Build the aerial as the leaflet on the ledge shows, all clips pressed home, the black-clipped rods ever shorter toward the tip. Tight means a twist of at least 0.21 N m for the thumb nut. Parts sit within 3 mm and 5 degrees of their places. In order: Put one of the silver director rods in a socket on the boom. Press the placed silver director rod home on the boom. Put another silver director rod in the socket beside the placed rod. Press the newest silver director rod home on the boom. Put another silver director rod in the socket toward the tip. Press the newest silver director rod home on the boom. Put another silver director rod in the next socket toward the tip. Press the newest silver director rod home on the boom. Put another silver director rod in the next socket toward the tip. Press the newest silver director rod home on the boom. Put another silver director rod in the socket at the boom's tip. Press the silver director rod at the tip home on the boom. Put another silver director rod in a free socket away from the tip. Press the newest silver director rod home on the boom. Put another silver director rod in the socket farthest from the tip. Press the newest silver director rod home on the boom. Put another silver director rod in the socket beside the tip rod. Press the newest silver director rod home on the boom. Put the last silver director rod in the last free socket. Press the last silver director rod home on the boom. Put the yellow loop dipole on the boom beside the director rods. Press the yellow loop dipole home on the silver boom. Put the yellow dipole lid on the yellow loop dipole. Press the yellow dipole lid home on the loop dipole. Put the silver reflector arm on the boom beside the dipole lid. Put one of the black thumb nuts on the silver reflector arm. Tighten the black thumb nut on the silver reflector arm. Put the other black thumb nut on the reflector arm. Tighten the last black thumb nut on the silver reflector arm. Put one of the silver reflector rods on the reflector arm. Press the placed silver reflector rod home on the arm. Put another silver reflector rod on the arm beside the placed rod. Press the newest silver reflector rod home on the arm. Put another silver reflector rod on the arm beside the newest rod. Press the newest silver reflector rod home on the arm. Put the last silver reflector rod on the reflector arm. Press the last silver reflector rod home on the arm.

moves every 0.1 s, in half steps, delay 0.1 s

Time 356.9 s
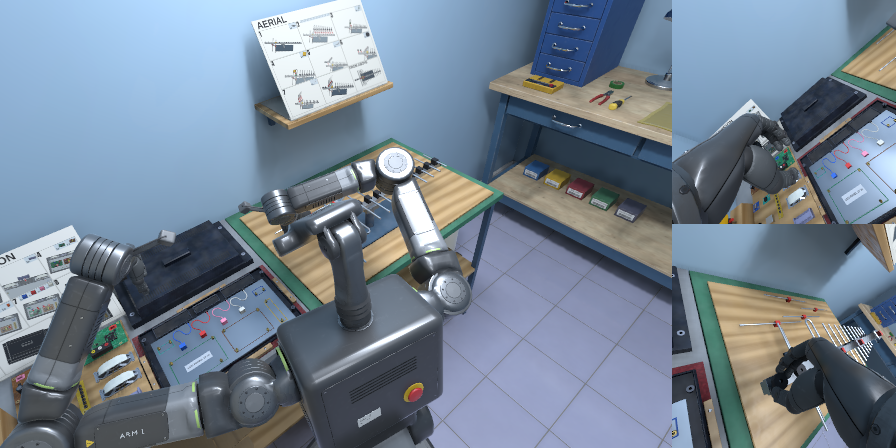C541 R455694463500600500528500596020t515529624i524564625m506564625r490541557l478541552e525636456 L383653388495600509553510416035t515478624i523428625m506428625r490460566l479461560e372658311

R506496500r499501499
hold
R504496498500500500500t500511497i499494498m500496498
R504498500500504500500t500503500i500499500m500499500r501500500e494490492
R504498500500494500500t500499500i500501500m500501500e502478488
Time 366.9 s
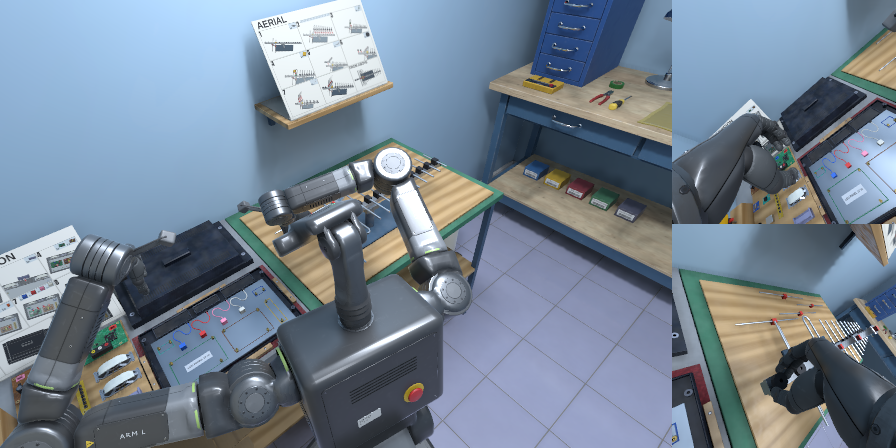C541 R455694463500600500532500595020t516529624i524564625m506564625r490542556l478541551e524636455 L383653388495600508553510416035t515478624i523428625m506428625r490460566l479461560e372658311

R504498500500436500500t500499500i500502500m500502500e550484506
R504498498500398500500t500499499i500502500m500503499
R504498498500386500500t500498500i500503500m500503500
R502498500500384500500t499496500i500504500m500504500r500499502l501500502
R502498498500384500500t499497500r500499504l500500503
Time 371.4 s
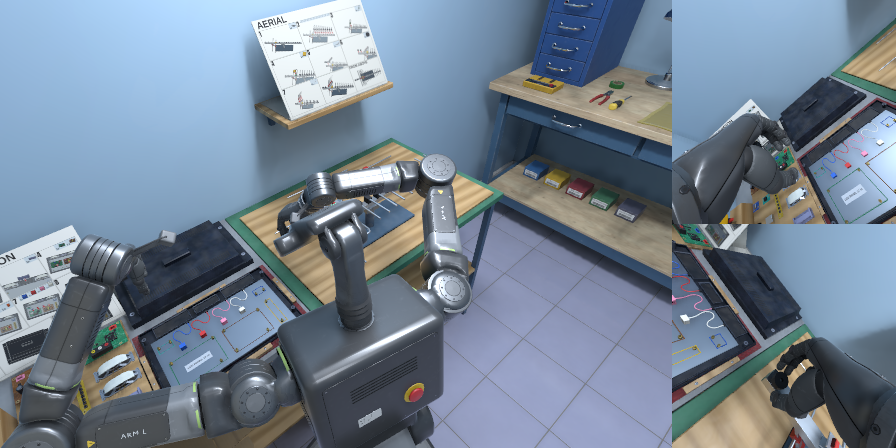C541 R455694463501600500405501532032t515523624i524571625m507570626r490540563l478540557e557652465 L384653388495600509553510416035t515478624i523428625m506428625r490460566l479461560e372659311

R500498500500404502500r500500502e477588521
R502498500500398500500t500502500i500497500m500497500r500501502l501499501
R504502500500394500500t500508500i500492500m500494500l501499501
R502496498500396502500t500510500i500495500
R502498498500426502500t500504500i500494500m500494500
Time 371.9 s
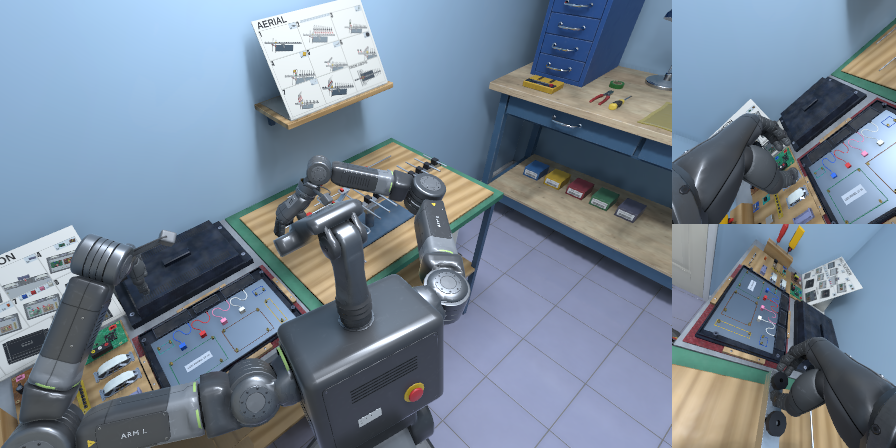C541 R455694463501600500411500454026t515526624i523567626m507567626r490540566l479539559e549666468 L384653388495600508553510416035t515478624i523428625m506428625r490460566l479461560e372659311

R502498498500468500500t500503499i500497499m500498499
R504498498502522500500t499512496i499494498m499495497r500500498l500500498
R504498500502568500500t500521493i499491497m499492496r500500497e556484500
R504498500502592500500t501524492i499491497m499491496r500500497l501500497
R502498500500596500500i498489497m500489496r500500497
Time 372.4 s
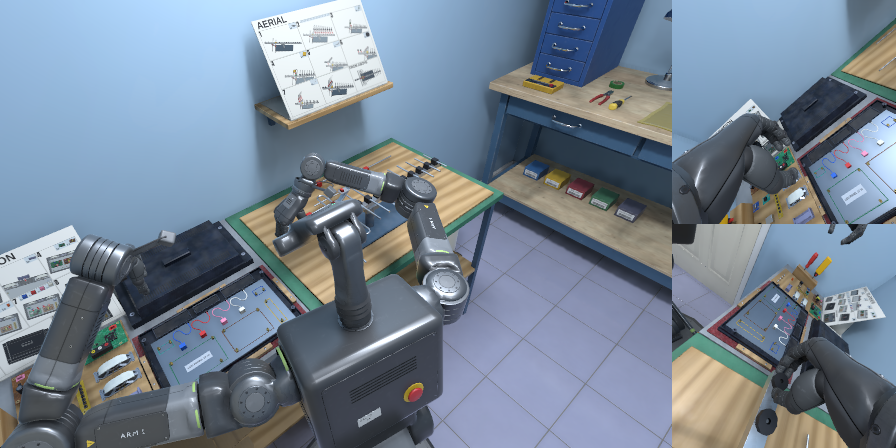C541 R455694463500600500417500445020t515529624i524563625m506564625r490540565l479539558e547668468 L384653388495600509553510416035t515478624i523428625m506428625r490460566l479461560e372658311

R502498500500596502500t503522493r500500497l501501497
R502498502500596502500t505522493r500500497e528454491
R502498502500598502500r500500497l500500498
R504498502500596500500t507522493r500501497l500500498
R504498502500598500500e464448489
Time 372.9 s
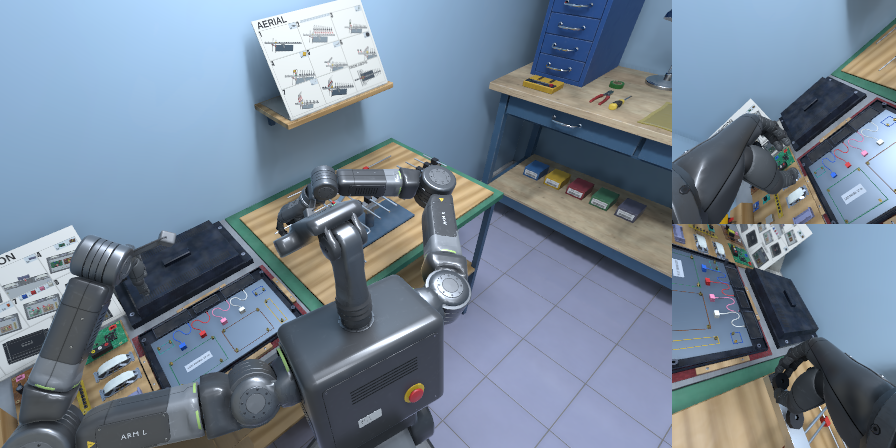C541 R455694462500600500407500536019t510530624i524563625m507565625r490540560l479540554e555655466 L384653388495600509553510416035t515478624i523428625m506428625r490460566l479461560e372659311

R504498502500598500500t511522493m499487495r500501498l500501498
R504498502500598500500
R504498500500594500500t513522493r500501498l500501499e423462485
R506498502500564500500
Rt514522492r500501499l500501499
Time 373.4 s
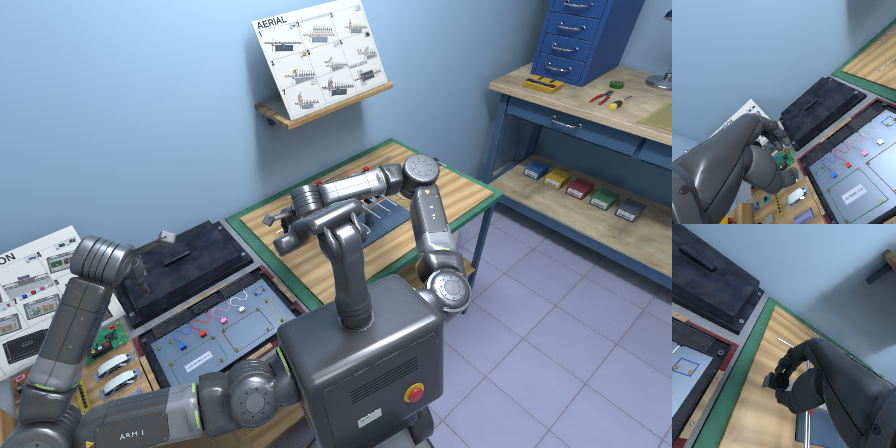C541 R455694462500600500458500591018t509530624i524562625m507565626r490541557l478541552e542646463 L383653388495600509553510416035t515478624i523428625m506428625r490460566l479461560e372658310

R508498502
R508498502500504498500t515522492r499501499
hold
Rt516522492i497490496
Rt513518494i497492497m499489495
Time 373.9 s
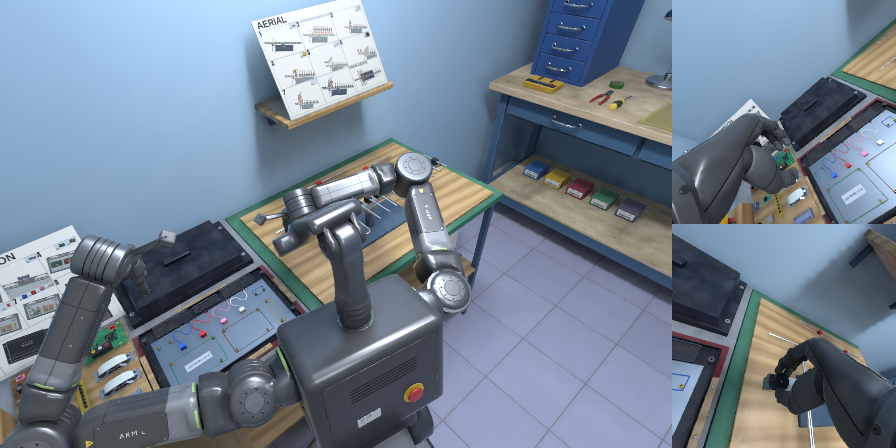C541 R455694462500600501468499595018t510530623i525562625m507565626r490543556l478542551e539645463 L384653388495600508553510416035t515478624i523428625m506428625r490460566l479461560e372658311

Rt505507499i499497499m499496499
Rt499500500i500501500m500501500
Rt499499500
Rt499499500i500501500m500502500
Rt499498500i500501500m500503500
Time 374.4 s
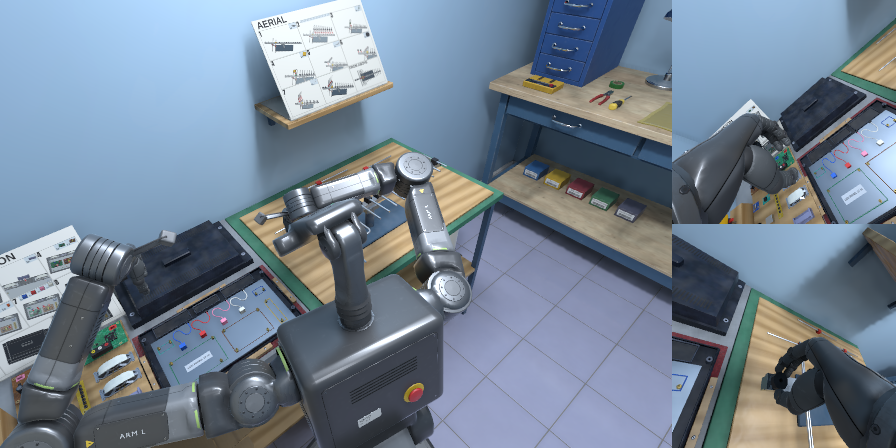C541 R455694463500600501469499595022t510528624i525565626m507566626r490543556l478542551e540645463 L384653388495600509553510416035t515478624i523428625m506428625r490460566l479461560e372658311

Rt500495500i499505500m500505500r500499501l500500501
Rt503496500i499506500m500503500r500499504l500499504
Rt504497500r501497505l501497504
Ri499501500r500499506l501499504
R502498500500496500500t502500501r500500503l500500502
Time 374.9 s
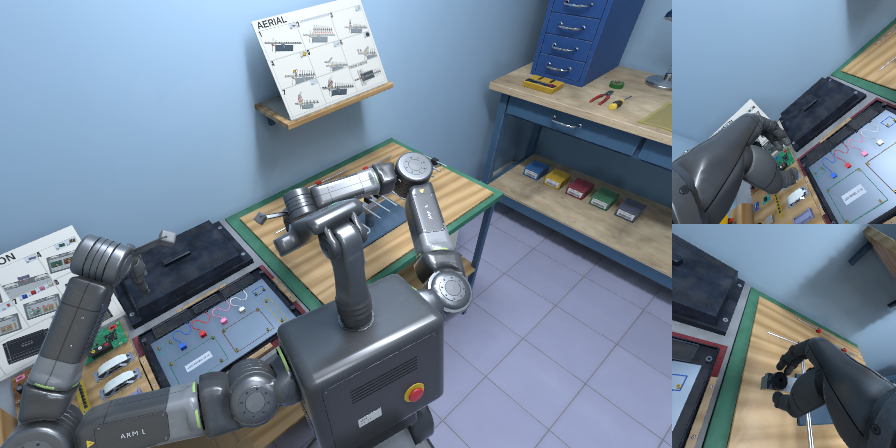C541 R455694463500600501469500595032t512524624i524571626m507571626r490541559l478540554e539645463 L384653388495600509553510416035t515478624i523428625m506428625r490460566l479461560e372658310

R502498500498468500500r500500502l500500502
R502498498498438500500t501500500r500500502l500500502
R504498500500420502500r500500502e562532512
R504498500500416502500t501504500i500497500m500497500r500500503l501499503
R504498500500416500500t501505500i500494500m500494500l501499502
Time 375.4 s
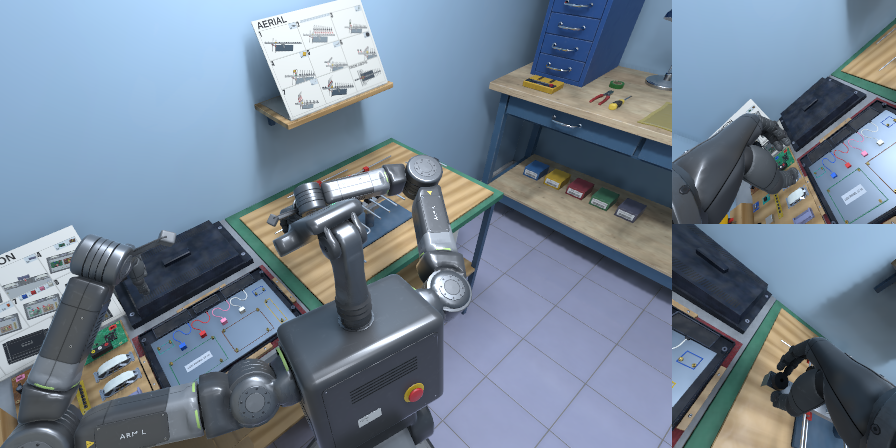C541 R455695463501600500437500577032t514523624i524570626m507571626r490540564l478540557e548649465 L384653388495600509553510416035t515478624i523428625m506428625r490460566l479461560e372658311

R502496500500418500500t501505500i500494500m500494500
R502496500500442502500t500505500i500494500m500494500e522522503
R502498498500474502500t500500499i500498499m500498499
R504498498500514500500t500510497i499494498m499495497r500500499l500500499
R504498498500546500500t501521493i498489496m499491495r500500497l500500498
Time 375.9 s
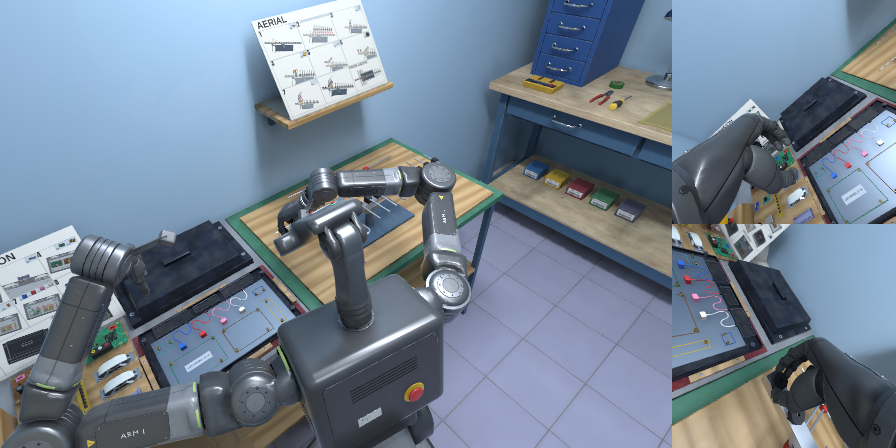C541 R455694463500600500405500531022t516528625i524565626m507564626r490540566l479539559e556656466 L384653388495600508553510416035t515478624i523428625m506428625r490460566l479461560e372659311

R502496498502562500500t502528490i498485495m499486494l501500497
R502496500502566500500t504527490r500500497
R504496500500566500500t507526490r500500497l501501497e460464492
R504496502500566502500t510526490r500500497
R504496500500568502500t513526491m500485494r500500497l500500498
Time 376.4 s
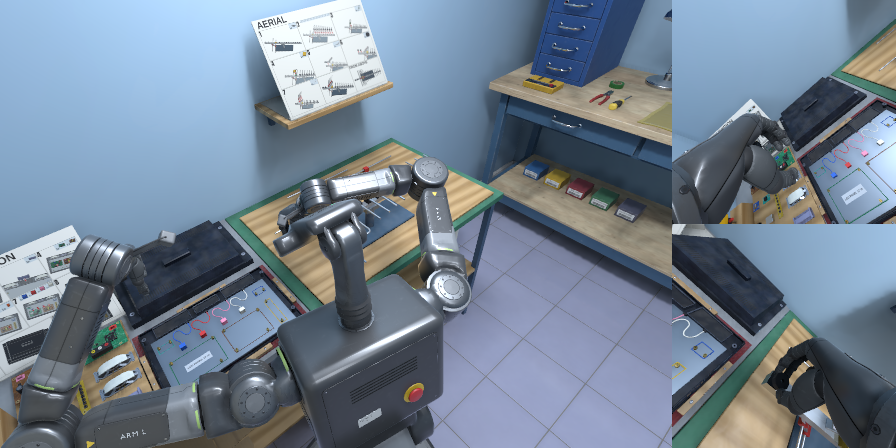C541 R455695463500600500432500573018t508531623i525562625m506565625r490540562l479539556e549649465 L383653388495600509553510416035t515478624i523428625m506428625r490460566l479461560e372658311

R502496500500564500500t514526491r500500497l500500498
R502496500500544498500
Rt515526490i496488496r500501498l500501498
hold
R506498500500502500500t517527490m498484493r500501498l500501499
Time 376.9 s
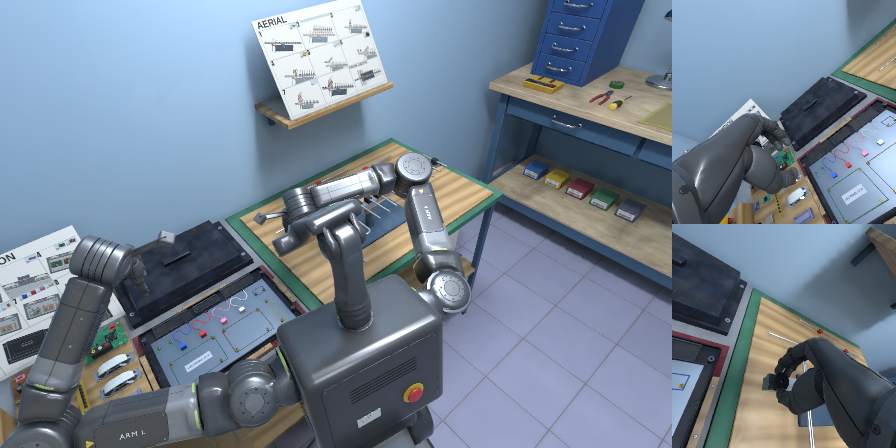C541 R455694463500600500468500595017t508531623i525561625m507565626r490540558l479540553e539645463 L383653388495600509553510416035t515478624i523428625m506428625r490460566l479461560e372658311

hold
R506498500
Rt514522492i497490496m499487494r499501500l500501499
Rt506509498i499496499m500495498r500501500l500501500
Rt499500500i500501500m501500500r500499500l500499500
Rt500499500m500501500r500499500l500499501
Rt500498500i499502500m500501500
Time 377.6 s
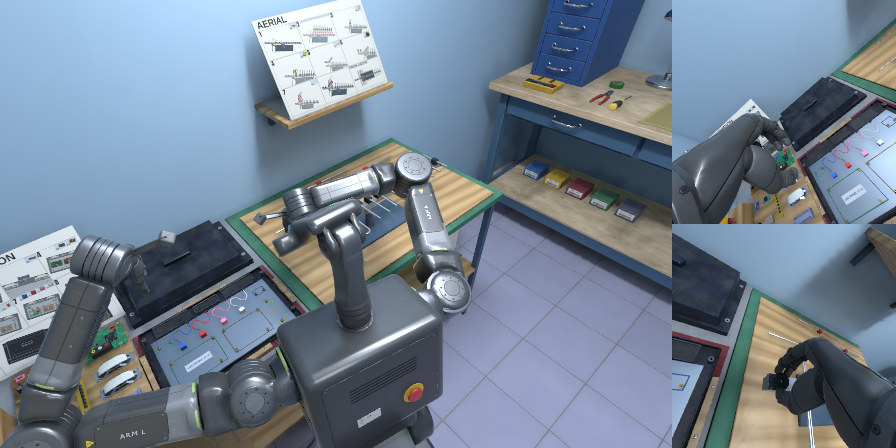C541 R455694463500600500469500595020t508530624i526563625m507566626r490542557l478541551e539645463 L384653388495600509553510416035t515478624i523428625m506428625r490460566l479461560e372658311

Rt500498500i500501500m500502500
R502498498t501495500i500504500m500505500r500500501
Rt503494500i499508499m500506499r500498503l501499504
Rt505495501i499506500r500499506l501499503
Ri499503500m500502500r500500504
